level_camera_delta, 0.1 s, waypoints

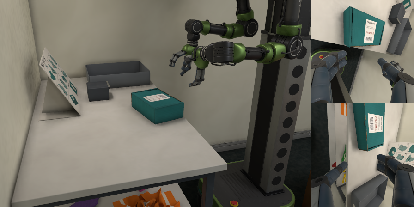R 120 404 1496, -57 75 -33, -65 -66 -37, 69, tips 0 -44 145, 12 43 147, -12 43 146. L 146 359 1212, -35 80 49, -41 -60 69, 74, tips 0 46 146, 12 -45 147, -12 -45 147. Base. Camera 1375, 0 38 93, 100 0 0

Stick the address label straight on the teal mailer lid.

R501494504500500500499t500500500i500500500m500500500 L509496493500501499501t500499500i500500500m500500500 B500500500
